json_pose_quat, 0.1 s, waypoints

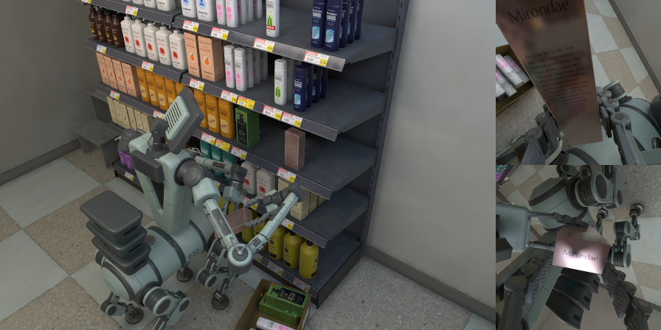R 205 -342 713, -35 71 -61, -64 -66 -39, 71. L 171 -243 620, -72 -33 -60, -69 25 68, 43. Camera -718 -1210 1856, 60 56 -58, 66 -75 -4
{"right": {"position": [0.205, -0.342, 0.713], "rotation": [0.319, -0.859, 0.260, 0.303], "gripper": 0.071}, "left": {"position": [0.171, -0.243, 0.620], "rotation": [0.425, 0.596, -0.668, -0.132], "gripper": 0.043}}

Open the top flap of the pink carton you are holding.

{"right": {"position": [0.209, -0.349, 0.717], "rotation": [0.321, -0.857, 0.267, 0.302], "gripper": 0.066}, "left": {"position": [0.172, -0.243, 0.621], "rotation": [0.428, 0.594, -0.667, -0.136], "gripper": 0.034}}
